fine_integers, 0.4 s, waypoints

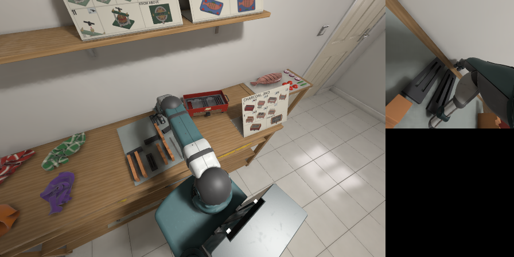R 772 -136 29, 2 -6 -100, 99 -13 3, 96, tips 15 -30 112, 21 123 113, 4 123 114. Base. Head -38 53. Camera -2 127 896, 47 -37 -80, -62 -79 0
77207,-13564,2941,23187,20277,-337,9600,1519,-2973,11224,2085,12311,11304,380,12330,11400,0,0,0,-6642,9249

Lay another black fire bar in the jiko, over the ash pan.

77182,-13659,1518,23188,20277,-341,9600,1559,-2970,11212,2078,12354,11272,361,12365,11368,4,0,0,-6640,9244
